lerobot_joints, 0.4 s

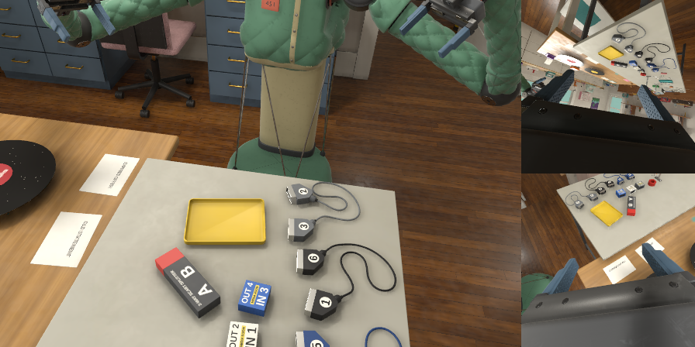R joints 58 53 -24 107 -82 82 -32, 775 -309 310, 37 70 -61, 93 -31 20, 110. L joints 27 62 17 127 -81 90 1, 584 424 323, 55 -56 -62, 70 72 -4, 110. Torso joints 543. Camera 1565 314 715, -73 -19 -66, -28 96 3
{"right_j1.pos": 58.3, "right_j2.pos": 52.8, "right_j3.pos": -24.2, "right_j4.pos": 106.9, "right_j5.pos": -81.7, "right_j6.pos": 82.2, "right_j7.pos": -32.2, "right_grip.pos": 100, "left_j1.pos": 27.4, "left_j2.pos": 62.1, "left_j3.pos": 16.8, "left_j4.pos": 127.4, "left_j5.pos": -81.4, "left_j6.pos": 89.5, "left_j7.pos": 1.0, "left_grip.pos": 100, "t1.pos": 542.7}

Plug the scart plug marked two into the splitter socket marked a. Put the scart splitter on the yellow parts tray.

{"right_j1.pos": 59.0, "right_j2.pos": 51.1, "right_j3.pos": -25.9, "right_j4.pos": 105.9, "right_j5.pos": -83.6, "right_j6.pos": 82.0, "right_j7.pos": -31.5, "right_grip.pos": 64, "left_j1.pos": 28.0, "left_j2.pos": 61.9, "left_j3.pos": 14.2, "left_j4.pos": 127.1, "left_j5.pos": -82.5, "left_j6.pos": 88.6, "left_j7.pos": 0.3, "left_grip.pos": 64, "t1.pos": 542.7}
